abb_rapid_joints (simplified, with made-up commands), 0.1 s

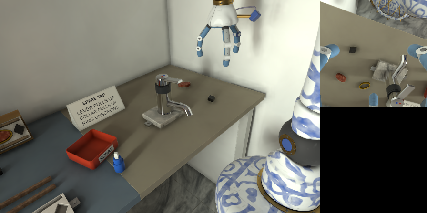R joints 29 -5 9 98 0 87 -98, 374 -111 239, 0 -1 -100, 19 98 -1, 120, tips 0 -68 147, 59 34 147, -59 34 147. Torso joints 394. Base. Camera -7 458 473, 67 -52 -53, -66 -75 -9
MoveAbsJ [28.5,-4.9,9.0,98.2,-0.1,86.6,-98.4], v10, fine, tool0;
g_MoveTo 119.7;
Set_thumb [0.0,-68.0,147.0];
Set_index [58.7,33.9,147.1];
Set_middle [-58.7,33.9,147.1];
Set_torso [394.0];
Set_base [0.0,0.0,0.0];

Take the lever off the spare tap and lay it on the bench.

MoveAbsJ [23.3,2.1,14.7,91.1,-0.9,86.8,-80.4], v400, fine, tool0;
g_MoveTo 104.2;
Set_thumb [0.0,-63.0,147.0];
Set_index [49.7,28.9,147.1];
Set_middle [-49.7,28.9,147.1];
Set_base [-0.2,-0.1,0.0];
